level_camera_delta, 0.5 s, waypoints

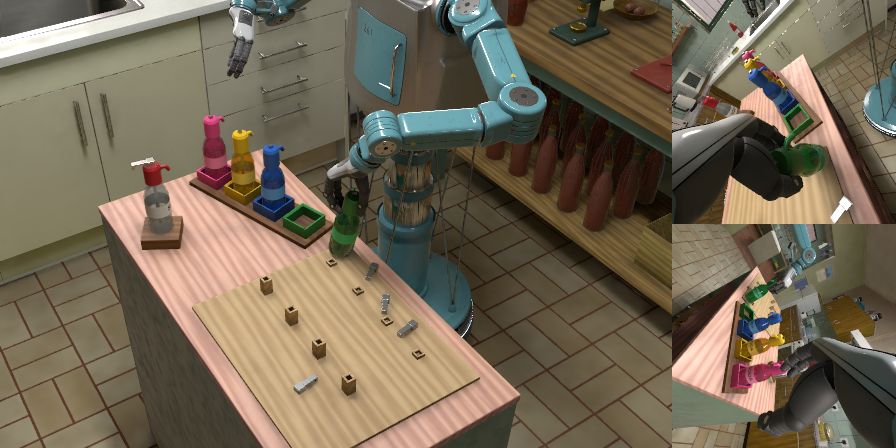R -251 988 1807, -38 88 -27, 22 -20 -95, 67, tips 15 6 124, 21 88 126, 4 87 126. L 31 1068 1352, 10 98 -14, 83 -16 -54, 31, tips 15 -23 124, 25 -71 126, 6 -67 125. Base. Camera 2098, 0 63 77, 100 0 0

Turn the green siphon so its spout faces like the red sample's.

R500500499501500500500t500500500i500500500 L481501517485501484484t500488498i499510498m499511495 B500500500
